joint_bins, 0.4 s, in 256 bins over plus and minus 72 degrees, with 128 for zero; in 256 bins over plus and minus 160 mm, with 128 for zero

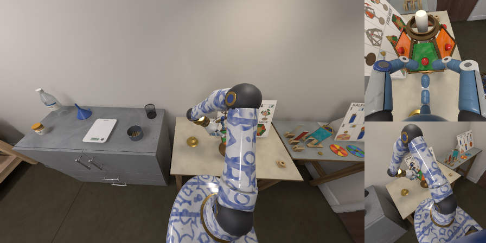R joints 7 40 27 111 -68 79 -82, 475 -89 207, -2 -79 -61, -82 37 -45, 30, tips 0 -23 133, 20 12 133, -20 12 133. Torso joints 590. Base. Camera 18 153 832, 66 2 -75, 3 -100 0

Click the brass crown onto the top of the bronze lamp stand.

128 127 131 125 134 125 129 54 128 128 128 128 128 128 128 128 128 128 128 128 128
